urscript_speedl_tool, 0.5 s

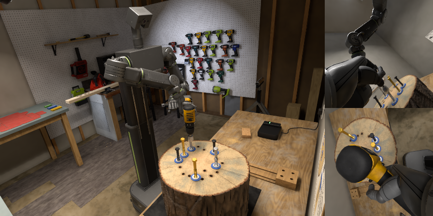R 118 433 927, 88 43 -22, -46 88 -14, 5, tips 29 26 94, 19 52 86, 4 36 76, -8 31 71, -23 44 69. L -1 480 1046, -2 58 -82, 6 82 57, 0, tips 29 -55 86, 17 -35 54, 5 -34 54, -8 -32 49, -18 -32 46. Base. Camera 1566, -5 38 92, 99 12 0

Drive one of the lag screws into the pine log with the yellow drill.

speedl(in_tool([-0.008, 0.009, 0.004, 0.00, 0.00, 0.00]), a=5) # right
rq_move(255) # right
set_thumb([0.000, 0.000, 0.000]) # right
set_index([0.000, 0.000, 0.000]) # right
set_middle([0.000, 0.000, 0.000]) # right
set_ring([0.000, 0.000, 0.000]) # right
set_little([0.000, 0.000, 0.000]) # right
speedl(in_tool([0.000, 0.021, 0.014, 0.00, 0.01, -0.01]), a=5) # left
rq_move(255) # left
set_thumb([0.000, 0.000, 0.000]) # left
set_index([0.000, 0.000, 0.000]) # left
set_middle([0.000, 0.000, 0.000]) # left
set_ring([0.000, 0.000, 0.000]) # left
set_little([0.000, 0.000, 0.000]) # left
set_base([0.000, 0.000, 0.000])
